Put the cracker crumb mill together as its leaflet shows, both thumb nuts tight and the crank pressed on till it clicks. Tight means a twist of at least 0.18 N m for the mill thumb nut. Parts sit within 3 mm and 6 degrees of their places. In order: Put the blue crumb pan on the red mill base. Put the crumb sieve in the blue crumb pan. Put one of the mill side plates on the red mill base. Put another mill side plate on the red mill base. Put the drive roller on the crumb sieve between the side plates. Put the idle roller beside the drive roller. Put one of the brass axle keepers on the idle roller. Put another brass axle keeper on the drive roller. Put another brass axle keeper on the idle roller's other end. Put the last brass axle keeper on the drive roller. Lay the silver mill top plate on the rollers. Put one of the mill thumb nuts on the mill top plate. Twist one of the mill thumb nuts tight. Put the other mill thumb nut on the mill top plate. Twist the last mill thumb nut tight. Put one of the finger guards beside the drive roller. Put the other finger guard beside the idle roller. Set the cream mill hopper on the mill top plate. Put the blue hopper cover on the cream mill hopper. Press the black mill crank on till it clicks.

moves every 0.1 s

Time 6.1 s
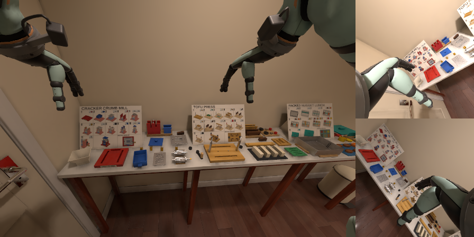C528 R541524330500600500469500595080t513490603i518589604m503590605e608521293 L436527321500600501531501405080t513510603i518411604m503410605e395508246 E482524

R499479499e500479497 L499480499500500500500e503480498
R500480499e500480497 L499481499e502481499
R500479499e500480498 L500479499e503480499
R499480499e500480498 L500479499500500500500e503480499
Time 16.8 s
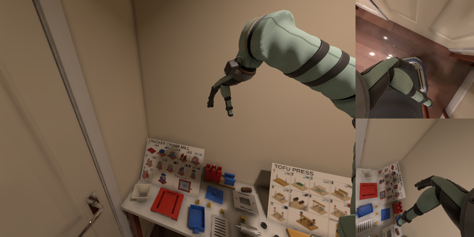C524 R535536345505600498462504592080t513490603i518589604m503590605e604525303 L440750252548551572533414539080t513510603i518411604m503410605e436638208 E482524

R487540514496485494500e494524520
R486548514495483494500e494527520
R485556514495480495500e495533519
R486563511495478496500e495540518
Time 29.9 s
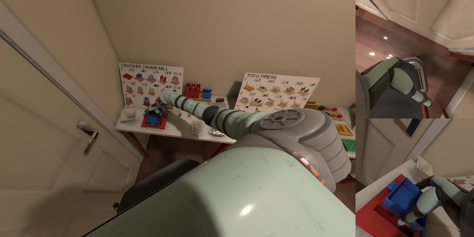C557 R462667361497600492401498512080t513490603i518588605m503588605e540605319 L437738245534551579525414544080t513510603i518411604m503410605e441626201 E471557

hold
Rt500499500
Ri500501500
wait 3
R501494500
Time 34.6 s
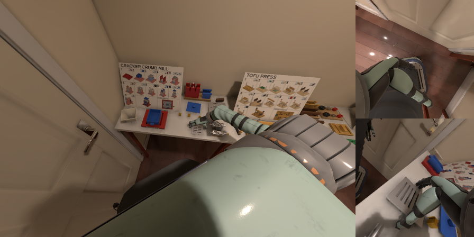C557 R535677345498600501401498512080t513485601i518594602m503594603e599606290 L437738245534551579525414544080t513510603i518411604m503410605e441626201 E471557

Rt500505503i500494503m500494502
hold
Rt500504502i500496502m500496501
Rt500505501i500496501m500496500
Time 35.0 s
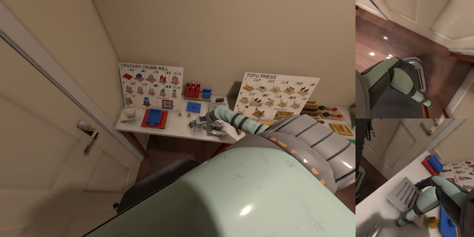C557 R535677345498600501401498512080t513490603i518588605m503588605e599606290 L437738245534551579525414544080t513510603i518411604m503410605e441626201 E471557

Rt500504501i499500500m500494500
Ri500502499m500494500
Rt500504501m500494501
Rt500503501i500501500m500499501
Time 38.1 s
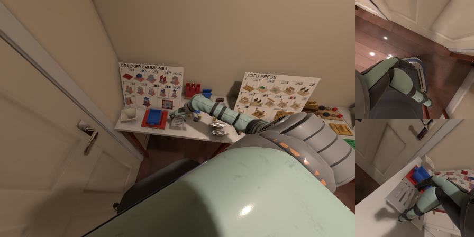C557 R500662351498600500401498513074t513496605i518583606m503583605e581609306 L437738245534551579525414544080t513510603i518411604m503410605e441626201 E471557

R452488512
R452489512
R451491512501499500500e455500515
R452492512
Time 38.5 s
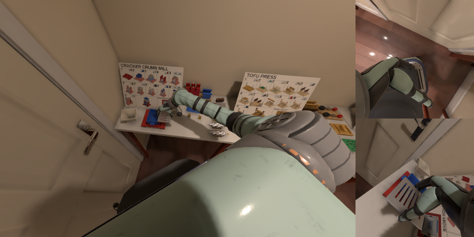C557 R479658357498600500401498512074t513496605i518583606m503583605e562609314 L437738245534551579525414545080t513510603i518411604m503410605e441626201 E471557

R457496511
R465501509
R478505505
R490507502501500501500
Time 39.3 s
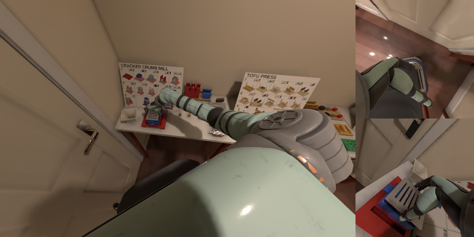C557 R462660361497600501401497512074t513496605i518583606m503583605e545607318 L437738245534551579525414544080t513510603i518411604m503410605e441626201 E471557

hold
R500501500
R500503499499500501500
R500502499
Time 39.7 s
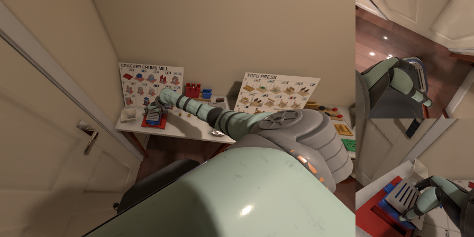C557 R462661361497600500401497512074t513496605i518583606m503583605e545607318 L437738245534551579525414544080t513510603i518411604m503410605e441626201 E471557

R501502499
R501501499
R501501499
hold
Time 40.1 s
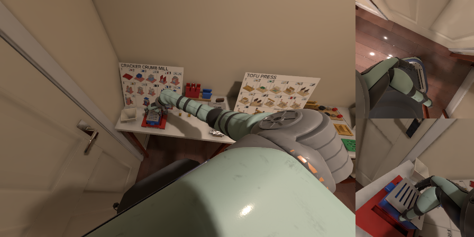C557 R462663361496600500401496512074t513496605i518583606m503583605e544608317 L437738245534551579525414544080t513510603i518411604m503410605e441626201 E471557

R500499499
hold
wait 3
R501498499
R502498499t499517502i499491502m501492501
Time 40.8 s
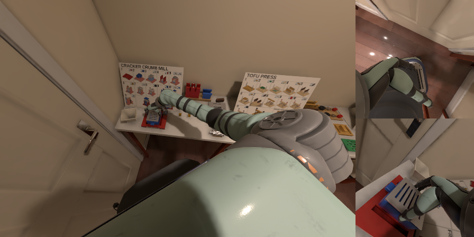C557 R462663361496600500401496512074t513496605i518583606m503583605e544608317 L437738245534551579525414544080t513510603i518411604m503410605e441626201 E471557

hold
hold
hold
R501500499
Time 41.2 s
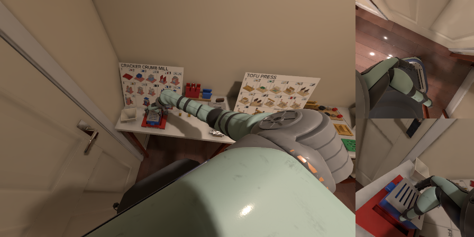C557 R462663361496600500401496512075t512496605i517584606m503583606e544608317 L437738245534551579525414544080t513510603i518411604m503410605e441626201 E471557

R501501499
R501501499
R501501499500499500500t500512502i500493502m500493500
Rt500504501i500497501m500498500
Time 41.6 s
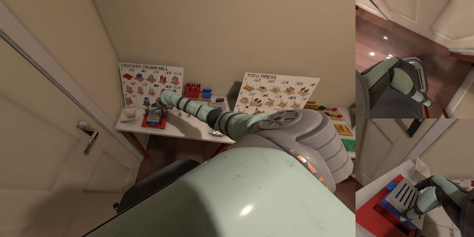C557 R463664361496600500401496511075t512496605i517584606m503584606e544608317 L437738245534551579525414544080t513510603i518411604m503410605e441626201 E471557

Rt500499500i500501500m500501500
Rt500499500
Rt500499500i500502499m500502500
Rt500499500i500502499m500503500
Ri500502499
Rt500499500i500503499
hold
Ri500503498
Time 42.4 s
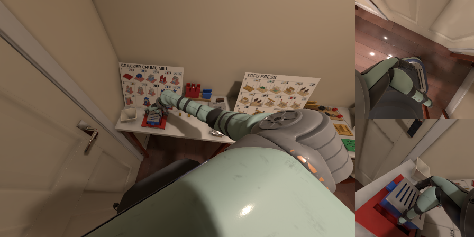C557 R463664361497600500401497511080t512492604i517587605m503588606e544608317 L437738245534551579525414544080t513510603i518411604m503410605e441626201 E471557

hold
Ri500502499
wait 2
R501492499i500503498
R502486499t501504500i501502499m500498499
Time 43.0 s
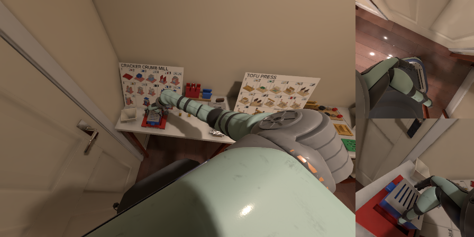C557 R463662361497600500401497511080t512492604i517586605m503588606e545608317 L437738245534551579525414544080t513510603i518411604m503410605e441626201 E471557

R509482501500504500500t501510501m500492500
R516479503500508501500t500513500i501502499m500488500
R524479506501512502500t500511500m500488500
R530482508501516503500t500510500i500503499m500488500
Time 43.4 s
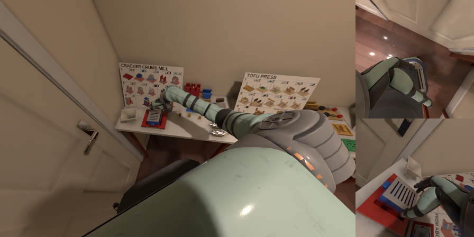C557 R471654363495600502403494526061t513506605i518584606m503575605e554608317 L437738245534551579525414544080t513510603i518411604m503410605e441626201 E471557

R532485510500518503500t500512500m500488500
R532486511501518502500t500514500m500488500
R531488512501518502500t500512500m500488500
R531489513501518502500t500501500i500501500m500496500e519506486
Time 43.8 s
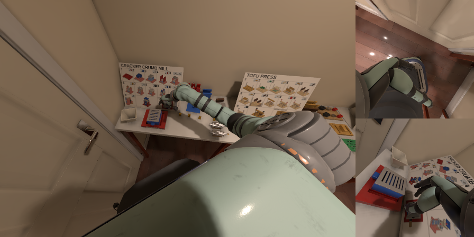C557 R485649369492600504415490551040t513520605i518586605m503561605e566610313 L437738245534551579525414544080t513510603i518411604m503410605e441626201 E471557

R530490513501517502500t500503499i500495501
R530490514502517502500t500500499i500499500m500498500
R529491515502518501500t500503500i500495500m500495500
R528492516502518501500i500492499
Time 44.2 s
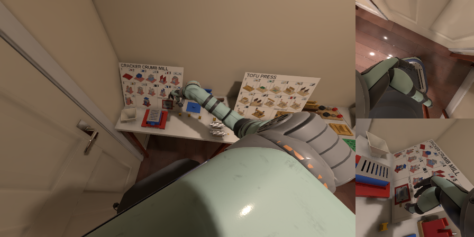C557 R498645376490599509432487572036t513521604i518581606m503558605e572612308 L437738245534551579525414544080t513510603i518411604m503410605e441626201 E471557

R527492517503518502500i500490500m500496500
R527492518503518501500t500503500i500490500
R525492518502517501500i500489500
R524493519503517501500i500490500
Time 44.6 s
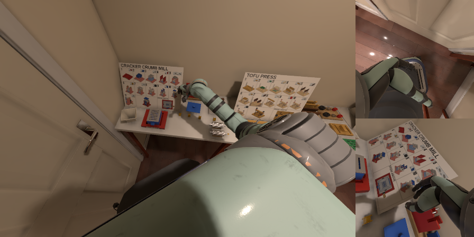C557 R510642384491598515454482587025t513523605i518567606m503555605e574613304 L437738245534551579525414544080t513510603i518411604m503410605e441626201 E471557

R524494521503518500500i500489500
R523495522503518500500t500499500i500493500
R521496524503518500500t500507498i500496499m500497499
R520496525503518500500t500501500i500496500m500500499
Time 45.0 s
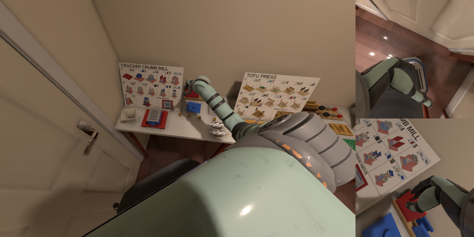C557 R520640395495598521480479596017t513526604i518559605m503554605e571614304 L437738245534551579525414544080t513510603i518411604m503410605e441626201 E471557

R518498526504518500500t500502499i500496499m500499499
R516499527504518500500t501505498i500493498m500498499
R514502526503516499500t500498501i500499500m500501501
R511504524503514499500i500500501
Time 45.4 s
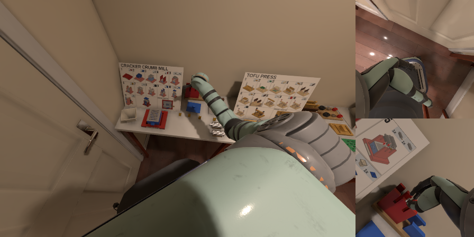C557 R528641407501597526505474597014t513527604i518554605m503553605e563614308 L437738245534551579525414544080t513510603i518411604m503410605e441626201 E471557

R505506517502510499500
R501507509502505499500
R500503503t500499500
hold
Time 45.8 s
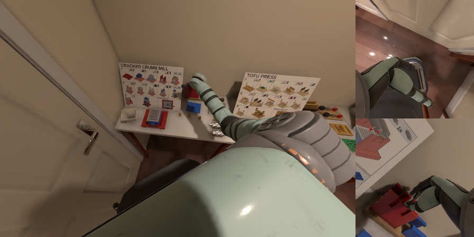C557 R529644411503596528511472595018t513524605i518555606m503555605e559612311 L437738245534551579525414545080t513510603i518411604m503410605e441626200 E471557

R500499499500500500500
hold
R499499499
R499503498
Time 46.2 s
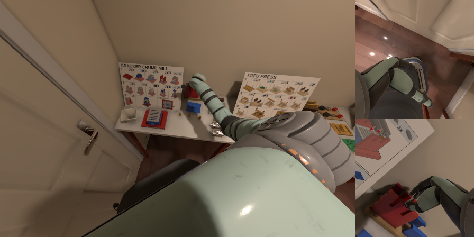C557 R529644411503596528511472595018t513524605i518555606m503555605e559612311 L437738245534551579525414544080t513510603i518411604m503410605e441626200 E471557

R498508497
R499512498
R500515498
R500513499
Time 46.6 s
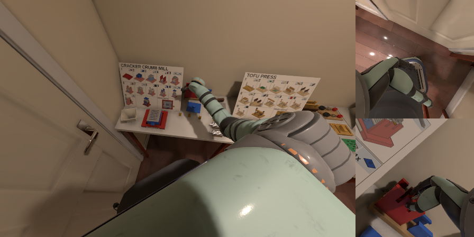C557 R528651411504596527511472595018t513524605i518555606m503555605e559613310 L437738245534551579525414544080t513510603i518411604m503410605e441626200 E471557

R500510499
R500505499
hold
hold
Rt500504500i500496500m500497500
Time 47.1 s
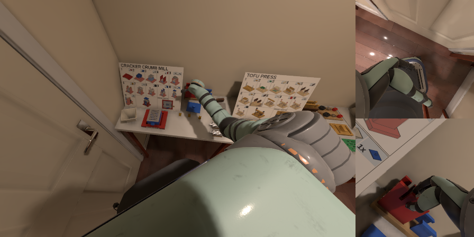C557 R528653411503596528511472595018t513524605i518555606m503555605e558613310 L437738245534551579525414544080t513510603i518411604m503410605e441626200 E471557

Rt500506500i500494500m500495500
Ri500494500m500495500
Rt500505500i500494500m500494500
Rt500505500i500493500m500494500
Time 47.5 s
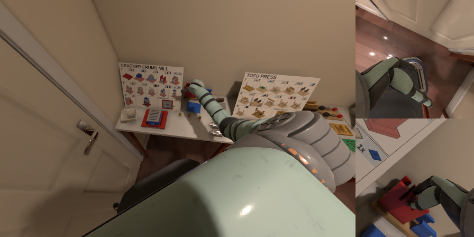C557 R528653411503596528511472595008t513529605i518549606m503549606e558613310 L437738245534551579525414544080t513510603i518411604m503410605e441626200 E471557

Rt500502499i500497499m500499499
Rt501507497i500495497m500499498
Rt501513496i499494497m500498498
Rt501515495i499492497m500496498
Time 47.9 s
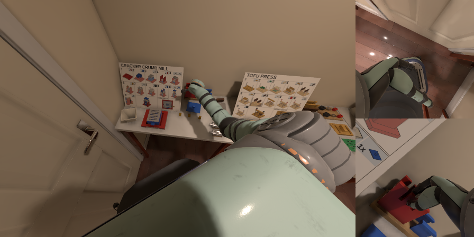C557 R528653411503596527511472595006t513530605i518548606m503549605e558613310 L437738245534551579525414544080t513510603i518411604m503410605e441626200 E471557

Rt501513496i499492497
Ri500491496
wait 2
R500493499
R500487499499500500500
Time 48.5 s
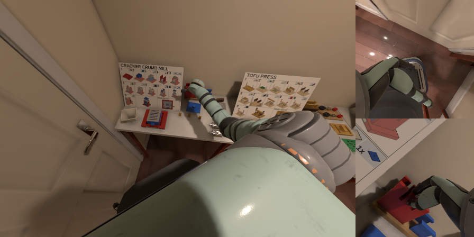C557 R528652410503596527511473596006t513530605i518548605m503549605e558613310 L437738245534551579525414545080t513510603i518411604m503410605e441626200 E471557

R499484497498500501500
R499483493497500501500
R499481485494498500500
R498481477492496501500
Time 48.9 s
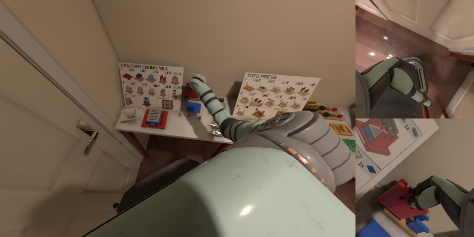C557 R528645406502598520510480597006t513530605i518547605m503549605e559614309 L437738245534551579525414545080t513510603i518411604m503410605e441626200 E471557

R497483470495491501500e514507486
R496484465498486500500e522507481
R492485464499483500500
R486487466500482500500
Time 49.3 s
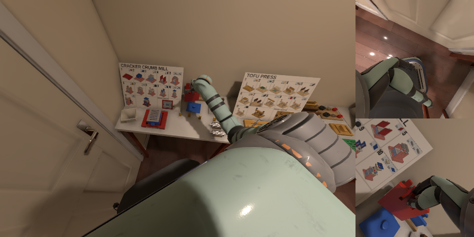C557 R525639391498598517489483598005t513530605i518547605m503549605e566617301 L437738245534551579525414544080t513510603i518411604m503410605e441626201 E471557

R481489470500482500500
R478490472499482500500
R474492475499482500500
R471493477499482500500
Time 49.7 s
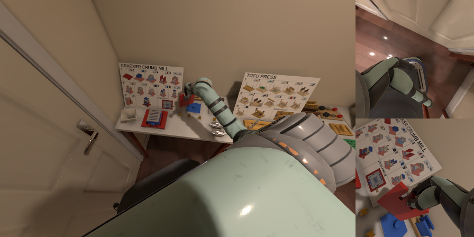C557 R516636381494599516466483592006t513530605i518547605m503549605e571618298 L437738245534551579525414544080t513510603i518411604m503410605e441626201 E471557

R468493480499482500500
R466493482499482500500
R464494484500482500500
R461495486500482501500
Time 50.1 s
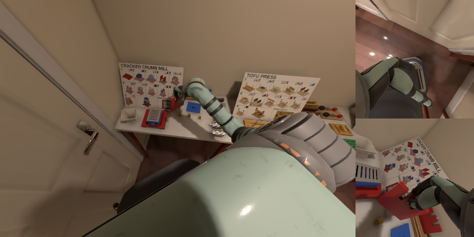C557 R499634372491599513439484578006t513530605i518547605m503549605e570617300 L437738245534551579525414544080t513510603i518411604m503410605e441626201 E471557

R460495487499482501500
R459496489499482500500
R458496491500482500500
R458496492500482501500
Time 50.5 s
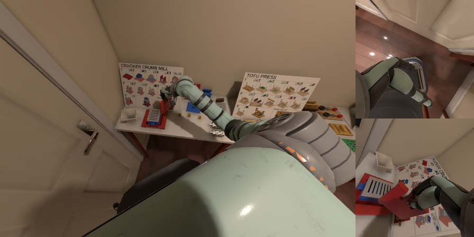C557 R481634368488599510421484559005t513530605i518547605m503549605e563614308 L437738245534551579525414545080t513510603i518411604m503410605e441626201 E471557

R459496492500482501500t502513495
R459496493500482500500
R460496494500482500500
R461496495500482501500
